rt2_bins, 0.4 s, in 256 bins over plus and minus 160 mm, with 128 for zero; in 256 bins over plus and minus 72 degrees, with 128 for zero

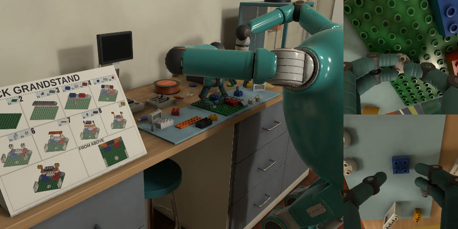R 472 -146 71, 0 0 -100, 100 0 0, 41, tips 0 -30 145, 12 28 146, -12 29 146. L 454 81 22, 2 -1 -100, -47 -88 0, 6, tips 0 12 128, 12 -11 130, -12 -11 129. Base. Camera -319 1129 494, 65 -67 -37, -72 -70 0

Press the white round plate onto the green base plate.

0 128 128 125 128 128 128 171 128 128 128 128 128 128 128 128 128 128 128 129 128 128 128 248 128 126 127 128 131 127 128 129 127 128 128 128
